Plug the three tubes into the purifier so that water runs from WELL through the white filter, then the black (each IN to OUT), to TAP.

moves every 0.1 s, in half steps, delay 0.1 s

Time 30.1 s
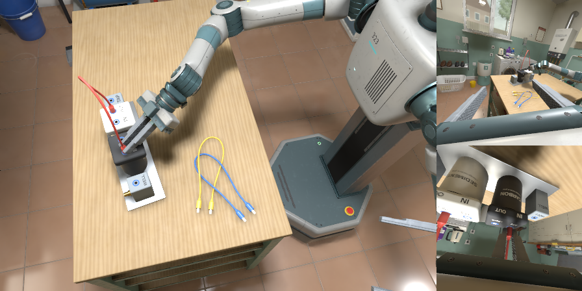C561 R437706358432552448561500420014e515682471 L584665278406521527520468593128e676728278

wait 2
R501510502
R501498502
R501494502e495480496
hold
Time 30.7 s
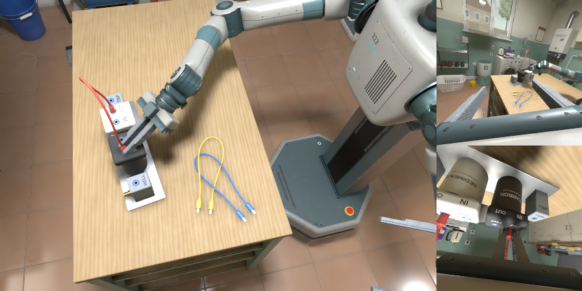C561 R437706358433553449561500420014e515682471 L584665278406521527520468593128e676728278

R502494503
hold
hold
R502494503500500500520
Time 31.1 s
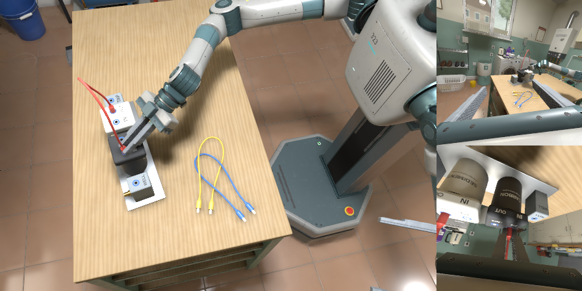C561 R437706358433554449561500420014e514680471 L584665278406521527520468593128e676728278

hold
hold
hold
R501500502
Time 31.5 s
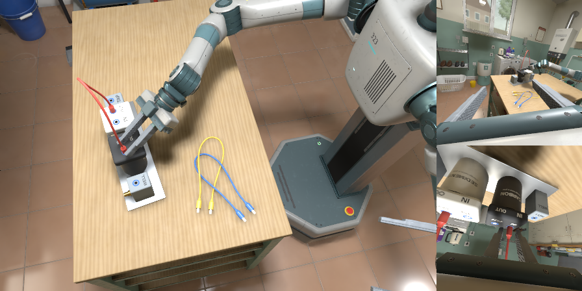C561 R437706359433554449561500420034e514680471 L584665278406521527520468593128e676728278

hold
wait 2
L494508509492506496500
L482520516484514492500
L459542529478522486500
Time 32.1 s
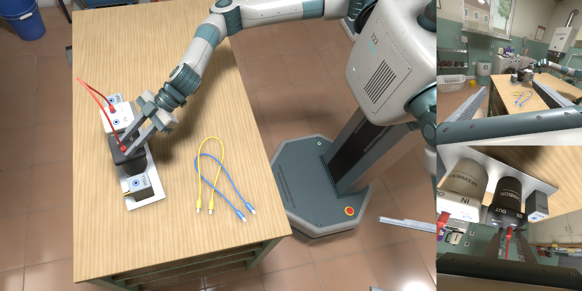C561 R437706358433555449561500420034e514680471 L583666278407523529521470593128e676728278

L442562539475526486460
L428580551474528484460
L423588554475528486460
L420590557476528487460
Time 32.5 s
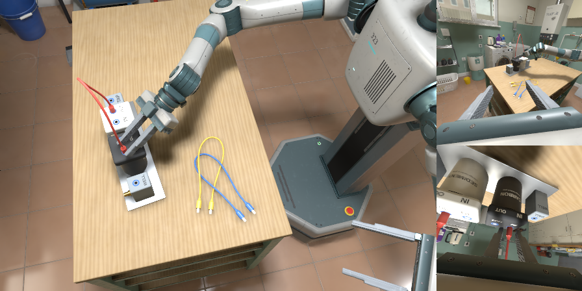C561 R437706358433555449561500420034e514680471 L573677285415535538533481592083e673725275

R506496505 L420590557477528489460
R523486518 L420592557477528489481
R543476533500498500500 L420592557479528491500
R567472543503490498500 L423592557479528491500
